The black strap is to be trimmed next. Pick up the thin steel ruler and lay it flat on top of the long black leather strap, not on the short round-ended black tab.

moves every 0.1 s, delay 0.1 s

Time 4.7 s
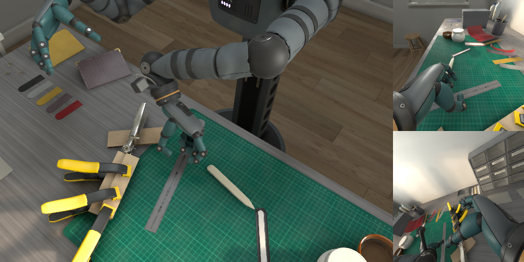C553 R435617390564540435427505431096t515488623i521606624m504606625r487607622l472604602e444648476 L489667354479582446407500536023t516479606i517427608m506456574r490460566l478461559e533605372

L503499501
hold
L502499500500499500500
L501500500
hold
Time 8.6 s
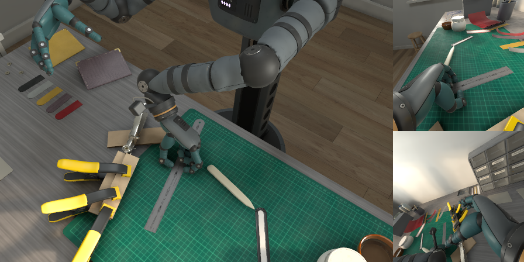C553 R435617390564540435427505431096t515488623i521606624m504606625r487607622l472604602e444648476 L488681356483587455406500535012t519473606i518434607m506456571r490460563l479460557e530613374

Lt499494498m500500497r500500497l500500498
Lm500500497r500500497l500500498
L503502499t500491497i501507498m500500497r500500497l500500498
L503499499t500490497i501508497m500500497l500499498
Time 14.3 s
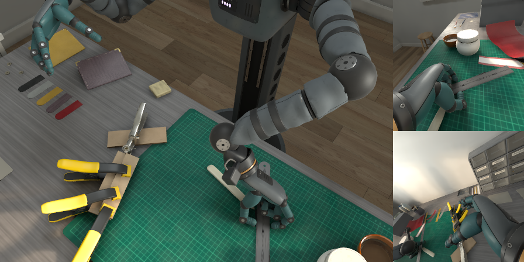C553 R436617390564540435427505431096t515488623i521606624m504606625r487607622l472604602e444648476 L535680320492588452401500515020t517477607i517429608m506456566r490457558l478459552e568606360

Lt499503499m500500505r500501504l501502506
L500499500t499503499i500499500m500501505r500500503
L501495500r500500502l501500503
L501489501t500502500i499496500r500500502
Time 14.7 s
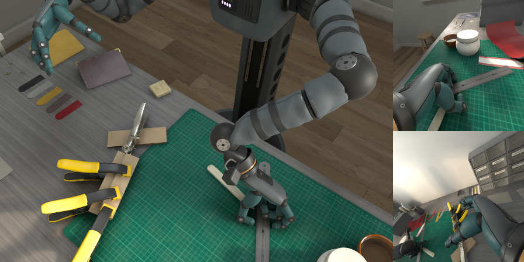C553 R435617390564540435427505431096t515488623i521606624m504606625r487607622l472604602e444648476 L535679320492588453401500515024t516481606i517428608m506456574r490458564l479461558e569606360

L501480503t500502501i499496500l500500501
L502471505499500500500i499496500r500501501
L503464509497500501500t499504502i499495502r500501501
L505463513495500501500t500502500i500498500
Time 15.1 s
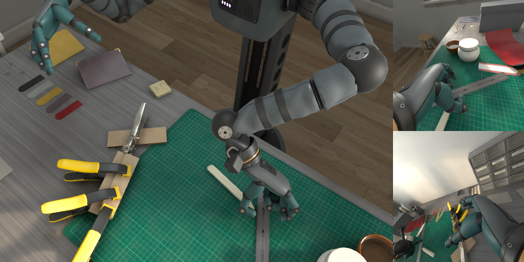C553 R435617390564540435427505431096t515488623i521606624m504606625r487607622l472604602e444648476 L536670321492587451401500516028t516483607i516423608m506457574r490459565l479461559e571602360

L505468515494499500500t499505504i499496504
L505475513494499500500
L503484509496500501500
L502492505498500501500
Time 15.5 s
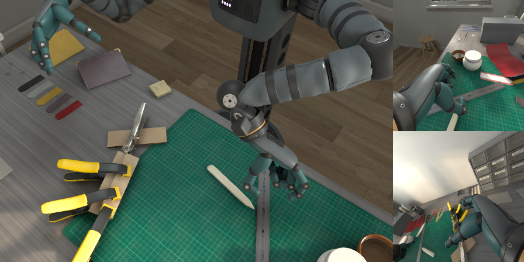C553 R435617390564540435427505431096t515488623i521606624m504606625r487607622l472604602e444648476 L538657326491582444401500515035t515488611i515418612m506457574r490459566l479461559e576595361

L501497503
hold
hold
hold
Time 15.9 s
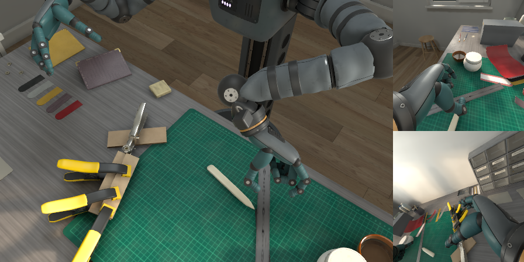C553 R435617390564540435427505431096t515488623i521606624m504606625r487607622l472604602e444648476 L538655327491582443401499515036t515488611i515418612m506457574r490459566l479461559e577595361

hold
hold
hold
hold
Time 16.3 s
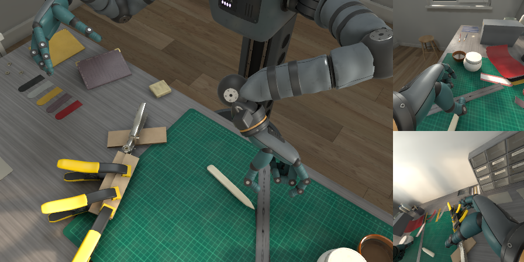C553 R436617390564540435427505431096t515488623i521606624m504606625r487607622l472604602e444648476 L538655327491582443401499515036t515488611i515418612m506457574r490459566l479461559e577595361

hold
hold
hold
hold
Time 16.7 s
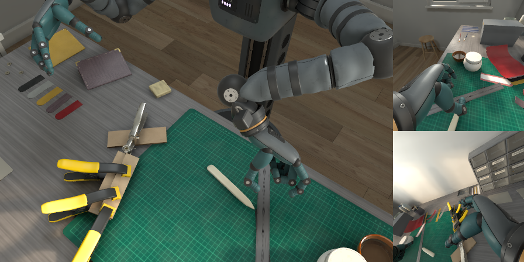C553 R436617390564540435427505431096t515488623i521606624m504606625r487607622l472604602e444648476 L538655327491582443401499515036t515488611i515418612m506457574r490459566l479461559e577595361

done
